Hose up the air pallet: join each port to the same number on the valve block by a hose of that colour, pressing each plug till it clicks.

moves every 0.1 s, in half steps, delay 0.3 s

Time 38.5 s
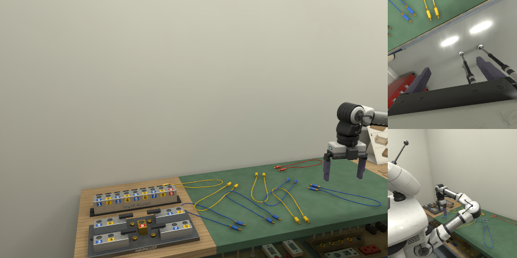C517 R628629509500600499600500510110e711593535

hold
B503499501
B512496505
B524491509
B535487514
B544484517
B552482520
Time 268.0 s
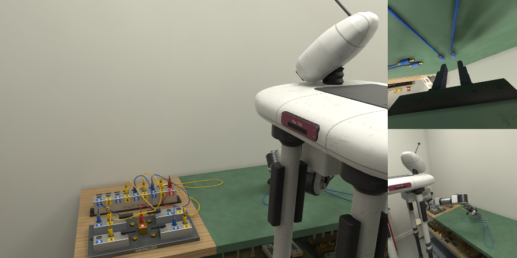C517 R614683632543564563418500557025e651597551

R515510524
R519518534
R521524539
R519530534
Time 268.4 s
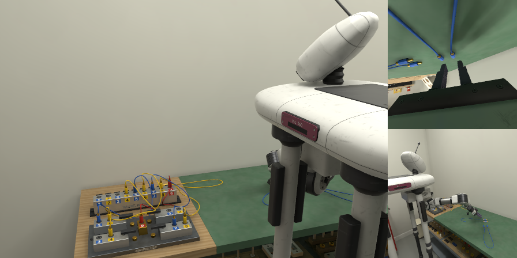C517 R616684635543564563418500557025e650598551

R515532522
R508526512
R504516506
R502510502
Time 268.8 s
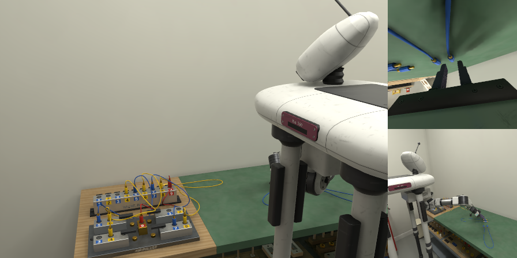C517 R619691642543565563418500557025e649603553

R502508502
hold
hold
R498498500500500500474
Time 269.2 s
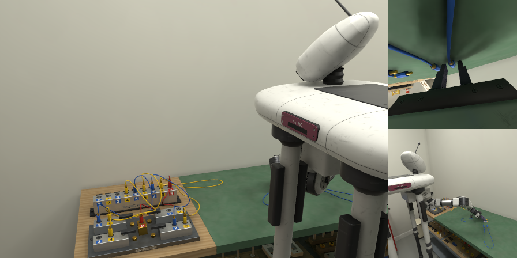C517 R620693643543564563418500557025e649605554

hold
R500500500
hold
hold
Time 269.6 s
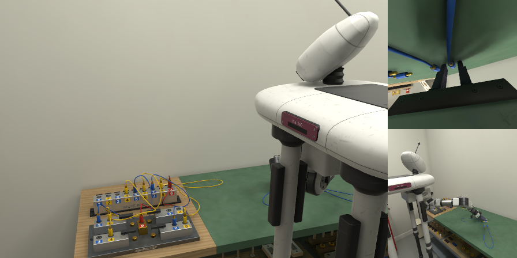C517 R620694643543564563418500557025e649606554

hold
hold
hold
R498484500
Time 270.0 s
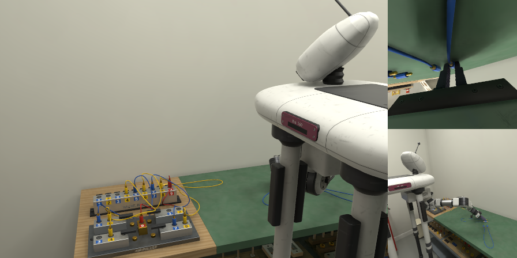C517 R620694643543564563418500557012e649606554

R496466498500502500500
R494442496498506502500
R490424494494512504500e492446496
R484414492488520508500e484442500
R474416491486526512500e476450507
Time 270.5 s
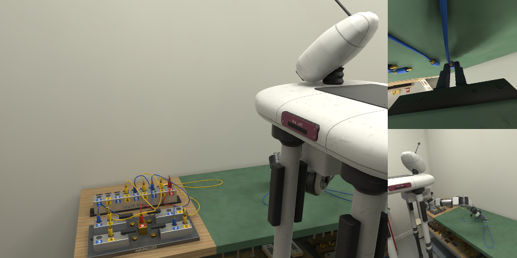C517 R619687642544565562419500558012e649601553

R460424485484530514500
R447432479484530516500
R435446474486532516500
R425462470486532516500
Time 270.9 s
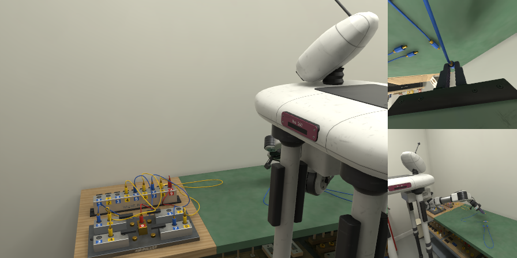C517 R615671641548572550428499570012e646592553

R417480468488530518500e455500531
R417492468488530518500e457504529
R415496468490530518500e457510529
R415500466491530520500e463516525
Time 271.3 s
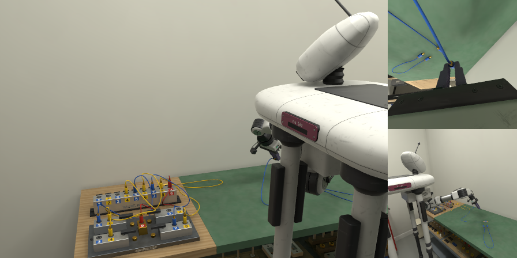C517 R598660634547584528449500586012e636588559

R415502466493530520500e469518521
R415502466495530520500e469520521
R415500466495530522500e472516517
R415502466495530522500e470516517
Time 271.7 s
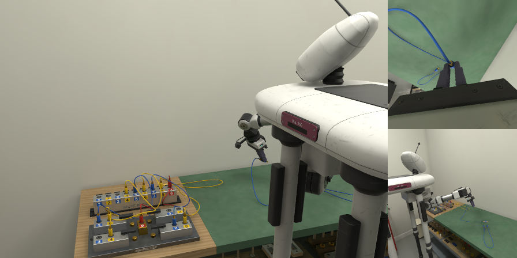C517 R582659627540591514467500594012e630590564

R415500468497530522500e474518515
R415500468499528522500e476516513
R417500466501528522500e480514511
R415500466501530522500e478512511
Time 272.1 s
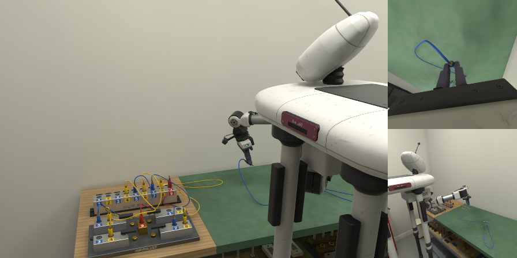C517 R563659620527596503489500599012e623594568

R415502466501530522500e482514508
R415504466503530522500e482516508
R417504468505530522500e482516508
R415502468507530522500e480514509
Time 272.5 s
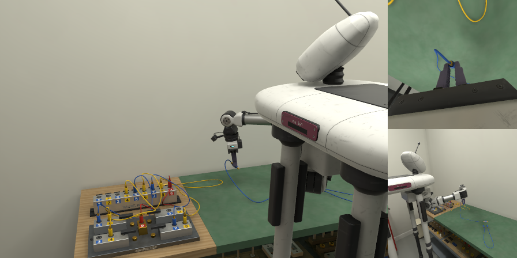C517 R542659612510600498515500599012e617598571

R415504466507528520500e480508507
R417506466507528520500e478506507
R415506466509530520500e476506507
R415504468511530520500e470504507
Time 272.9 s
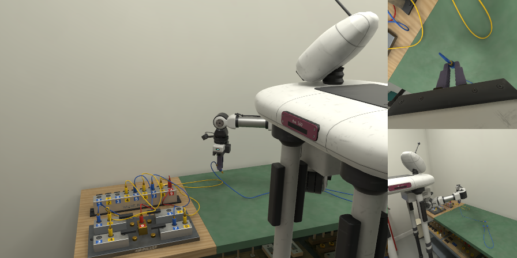C517 R526660605496600502534500594012e614600572

R415506466513530520500
R415506466512530518500
R415506466512530518500
R415506466514528518500e442494506
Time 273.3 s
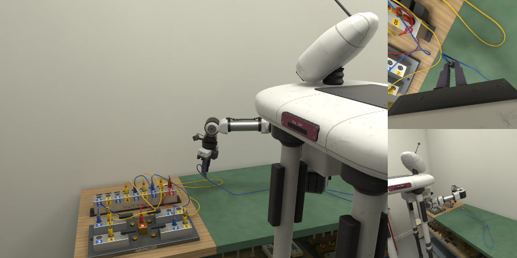C517 R508661598483598511554500584012e607601574

R417508466514528516500e432492504
R417506466514530514500e424500502
R415506466516530514500e412500496
R415508466518530514500e404498491
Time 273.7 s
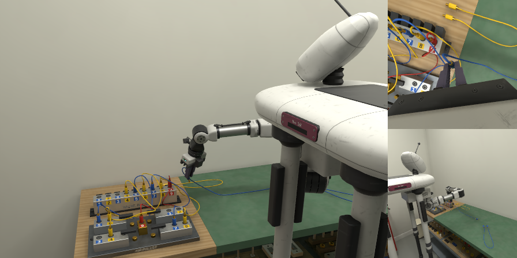C517 R489663591476594526572500570012e596601576

R415506466518530514500e398504485
R417506466518530512500e391506477
R417506466518530510500e391508469
R419506466518528508500e393510461
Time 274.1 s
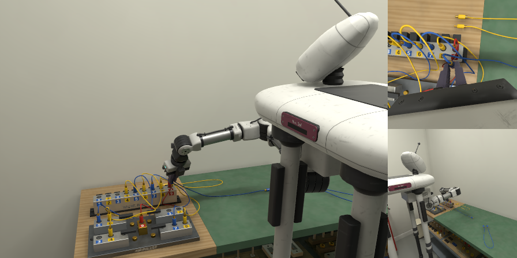C517 R469665582475586545587500549012e571601574

R431506470516520506500
R443504478510514504500
R462502485504508502500
R476502491502502502500
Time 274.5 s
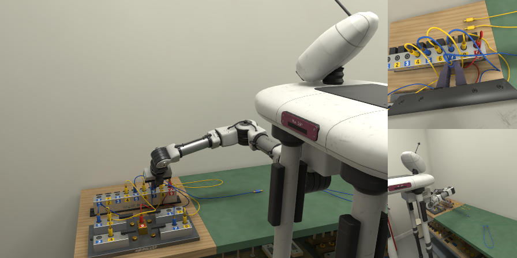C517 R453666576480578559595500532012e553603568

R490500494
R498500498
hold
hold
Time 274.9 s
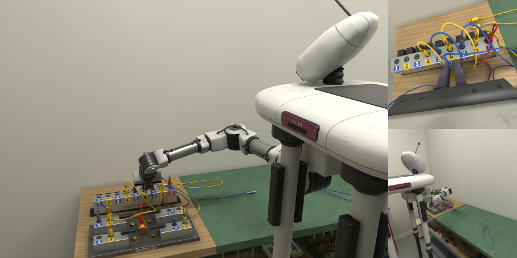C517 R446667573482576563596500527012e541606562

R500500500 B500503500
B499510500
B497520501
B496527501
B496529501
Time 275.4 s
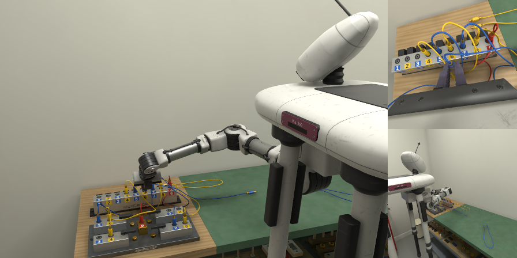C517 R445667573482576562596501527012e541606562

B497525501
B498517501
hold
hold
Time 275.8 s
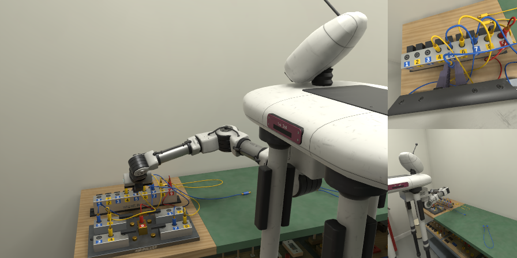C517 R434667568482576562596500528012e528606557

hold
hold
hold
hold
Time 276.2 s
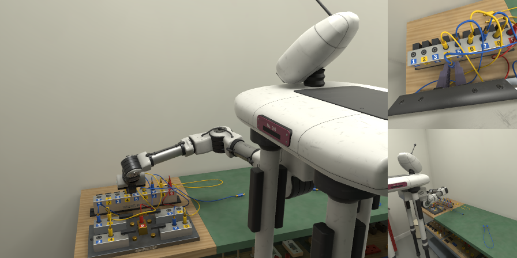C517 R431667567482576562596501528012e527606556

hold
R490492508
R476482517
R461472527
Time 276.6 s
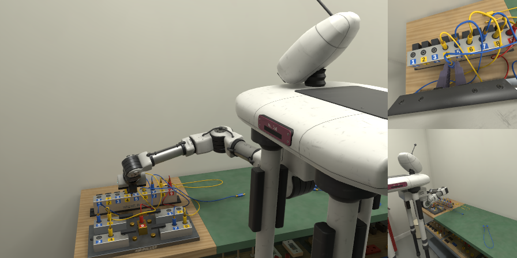C517 R431667567482576562596500528012e527606556

R447468537
R439476546
R437494546e451508461
R451516535502500502500
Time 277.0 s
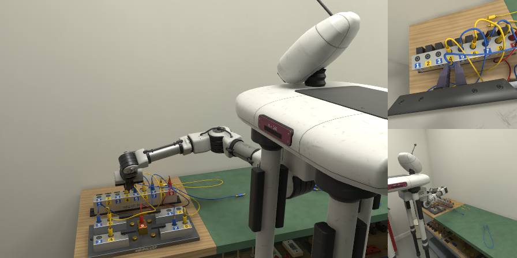C517 R426663570482576562596500528012e524605554

R471530521
R486530510
R496520504
R500510500
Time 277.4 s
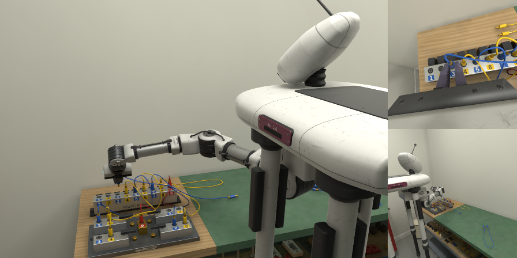C517 R414662579482576562596500527012e514607547

hold
hold
hold
R500504500
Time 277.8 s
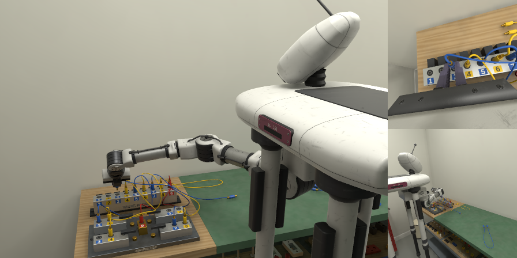C517 R412667580481576563596501527012e513611545

R498508500
R498510500500500498500
R498510500
R498510500
R500510500498500500500
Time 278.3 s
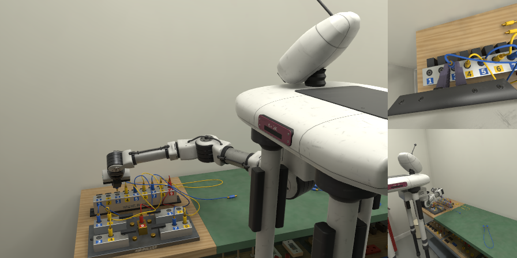C517 R412668580482576563596501527012e512611545

R500510500
R500510500
R500510500
R500510500
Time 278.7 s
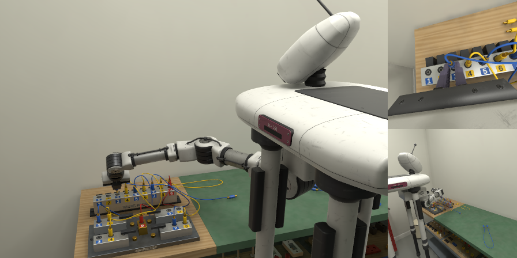C517 R412670580482576562596500528012e512612545

R500510500
R500510500
R500510500
R500514500
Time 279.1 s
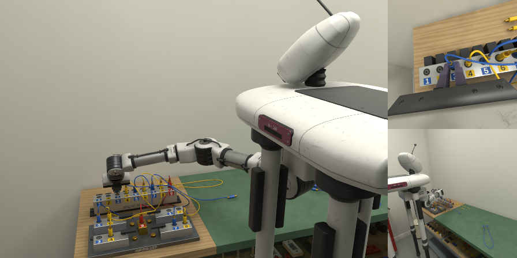C517 R412672580482577562596500527012e512614544

R500516500
R500520500
R500520500
R500522500e498502498
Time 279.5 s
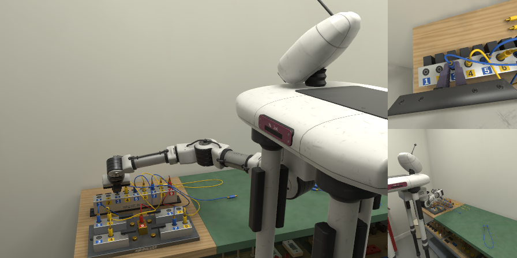C517 R412673580482576562596500527012e511615544

R500526500
R500528500
R500532500
R500536500
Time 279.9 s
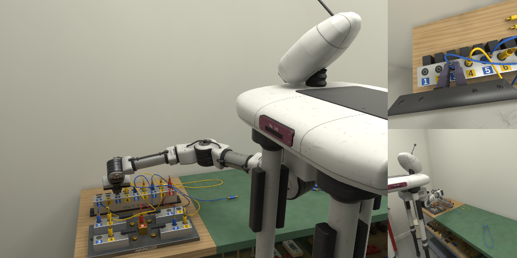C517 R412674580482575563596501527012e511615544

hold
R500528500
R500524500
R500520500
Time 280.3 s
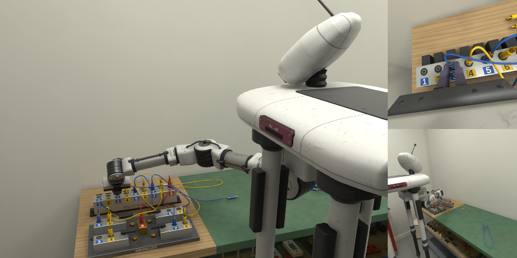C517 R412675580482575564596501527012e511615544

R500514500
R500510500
R500504500
R500500500
R500498500
